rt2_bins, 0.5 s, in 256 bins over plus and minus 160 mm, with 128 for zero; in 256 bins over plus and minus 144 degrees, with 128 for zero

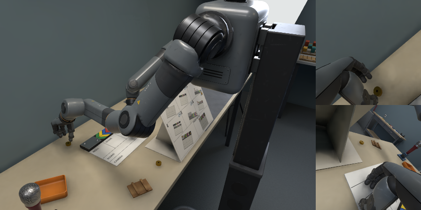R 427 -15 20, -1 0 -100, -50 87 0, 34, tips 17 21 123, 26 72 125, 6 72 124, -13 40 66. L 645 222 54, -1 1 -100, -100 9 1, 41, tips 17 -18 124, 26 -75 125, 6 -76 125, -13 -40 66. Base. Camera -115 779 711, 41 -77 -49, -87 -49 4

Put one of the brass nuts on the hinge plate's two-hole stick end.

0 128 128 128 128 128 128 165 127 128 129 128 128 128 128 128 128 128 128 128 128 128 123 128 128 128 151 128 128 128 128 128 128 128 128 128 128 128 128 128 128 128
